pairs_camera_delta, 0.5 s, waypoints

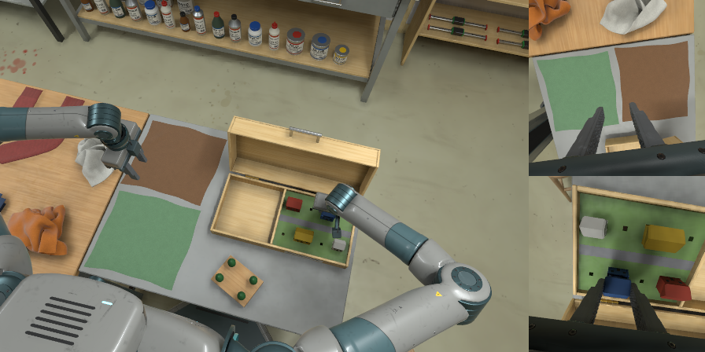R 217 116 1235, 5 20 98, -97 -24 10, 47. L -376 -25 1114, 0 40 92, 25 -89 39, 49. Base. Camera 1265, 0 -40 -92

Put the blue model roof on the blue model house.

R: position x=+1 y=+2 z=+5 rotation rx=+0.5 ry=-0.5 rz=+0.2 grip=-5 | L: position x=+0 y=+0 z=+0 | base forward=+0 left=+0 turn_left=+0.0
